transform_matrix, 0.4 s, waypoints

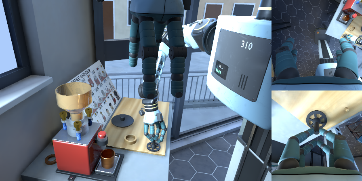R 234 -226 58, -16 30 -94, -88 -48 0, 10, tips 19 -13 131, 19 13 131, -19 6 130, -19 -6 130. L 383 152 506, 0 0 -100, 0 -100 0, 112, tips 19 66 131, 19 -66 131, -19 -66 131, -19 66 131. Base. Camera 460 435 605, -17 -89 -42, -98 17 3
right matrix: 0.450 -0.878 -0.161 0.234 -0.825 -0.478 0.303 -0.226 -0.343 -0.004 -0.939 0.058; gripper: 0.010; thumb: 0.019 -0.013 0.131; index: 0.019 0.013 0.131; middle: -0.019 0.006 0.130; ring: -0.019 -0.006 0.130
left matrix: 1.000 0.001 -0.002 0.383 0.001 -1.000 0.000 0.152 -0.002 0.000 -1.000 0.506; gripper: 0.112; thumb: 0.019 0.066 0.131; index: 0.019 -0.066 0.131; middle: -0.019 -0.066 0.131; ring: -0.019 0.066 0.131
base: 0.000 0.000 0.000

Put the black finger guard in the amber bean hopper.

right matrix: 0.450 -0.878 -0.160 0.234 -0.825 -0.478 0.303 -0.226 -0.342 -0.004 -0.940 0.077; gripper: 0.000; thumb: 0.019 -0.008 0.130; index: 0.019 0.005 0.129; middle: -0.019 0.002 0.128; ring: -0.019 -0.002 0.128
left matrix: 1.000 0.001 -0.001 0.383 0.001 -1.000 -0.001 0.151 -0.001 0.001 -1.000 0.506
